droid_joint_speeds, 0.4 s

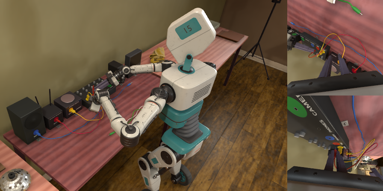R joints 71 -9 -83 49 -85 29 -30, 582 283 104, 27 82 -50, -95 32 0, 10. L joints 97 113 -95 129 86 -55 -121, 395 440 161, 60 -13 -79, -51 70 -50, 26. Torso joints 321. Base. Camera -583 1074 1180, 52 -59 -61, -68 -72 11

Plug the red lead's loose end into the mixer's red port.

[-0.02, -0.01, 0.01, -0.02, 0.01, 0.00, -0.03, 1.00, 0.00, 0.00, 0.00, 0.00, 0.00, 0.00, 0.00, 0.80, 0.000, 0.000, 0.000, 0.000]
